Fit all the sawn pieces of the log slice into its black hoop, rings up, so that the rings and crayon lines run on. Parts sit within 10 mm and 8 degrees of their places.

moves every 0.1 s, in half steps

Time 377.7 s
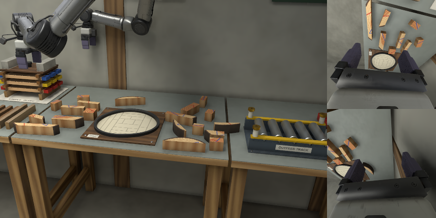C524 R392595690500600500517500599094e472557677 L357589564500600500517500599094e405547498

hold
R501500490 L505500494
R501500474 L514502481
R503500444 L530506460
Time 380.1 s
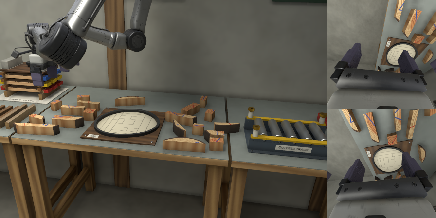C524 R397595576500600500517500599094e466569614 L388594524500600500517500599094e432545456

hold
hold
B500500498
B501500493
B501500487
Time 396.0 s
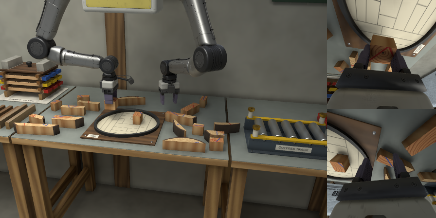C524 R513643594499600500599501517053e546568525 L443638581499600500485500401053e364577593

R600512547500592497500 L594506479
R596516546501586499500 L573508485501502499500
R583520539501576499500 L546506490
R566520532500560500500 L525504496
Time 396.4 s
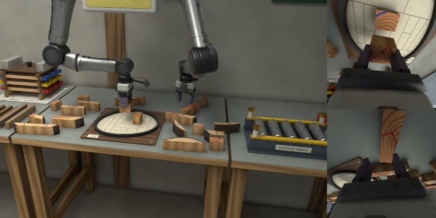C524 R534646603500600500589500454053e539572527 L459639577500600500484500401053e379583589

R539516522500538500500
R522508512501520499500
hold
hold
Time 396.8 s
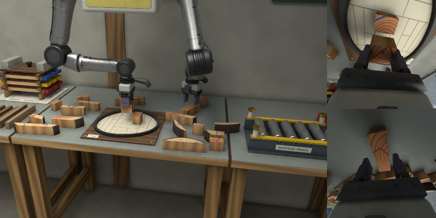C524 R540648606500600500578500437053e537574529 L460640577500600500484500401053e380583589

R500500500500500500500
hold
R500504500 L499502499
R500510500 L497508497
R500514500 L496514496
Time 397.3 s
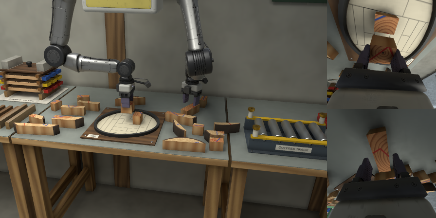C524 R540649606500600500578500437053e537574530 L460640577500600500484500401053e380583589

R500516500 L497520497
R500516500 L500528500
R500514500 L501536501
R501512501 L503538500e510504509
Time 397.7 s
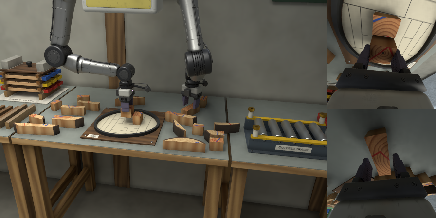C524 R540653606500600500578500437053e536574531 L460647577500600500484500401053e381583589

R500510500 L503538500e513504509
R500508500 L504532501e511502502
R501506499 L503520497497502500500
R500504500 L503508497
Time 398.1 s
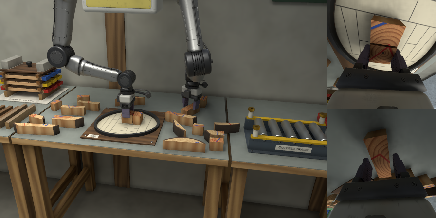C524 R540655606500600500578500437053e536575532 L460653577500600500483500401053e383584590

R500502500 L500502500500500500500
L500500500
hold
L500500500
